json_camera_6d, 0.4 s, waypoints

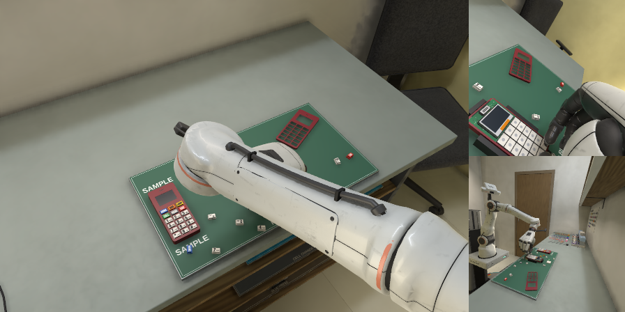R 66 82 767, 2 60 80, 82 -47 34, 3, tips 24 49 155, 26 84 157, 9 62 105, -14 57 94, -30 55 85. Base. Camera 688, 5 -63 -77
{"arm": {"position": [0.066, 0.082, 0.767], "rotation": [-0.578, -0.645, 0.500, 0.816, -0.469, 0.338], "gripper": 0.003, "thumb": [0.024, 0.049, 0.155], "index": [0.026, 0.084, 0.157], "middle": [0.009, 0.062, 0.105], "ring": [-0.014, 0.057, 0.094], "little": [-0.030, 0.055, 0.085]}, "base": [0.000, 0.000, 0.000]}

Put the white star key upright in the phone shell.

{"arm": {"position": [0.020, 0.091, 0.754], "rotation": [-0.878, -0.394, 0.274, 0.479, -0.707, 0.520], "gripper": 0.003, "thumb": [0.024, 0.049, 0.155], "index": [0.026, 0.084, 0.156], "middle": [0.009, 0.062, 0.106], "ring": [-0.014, 0.057, 0.093], "little": [-0.031, 0.056, 0.085]}, "base": [0.000, 0.000, 0.000]}
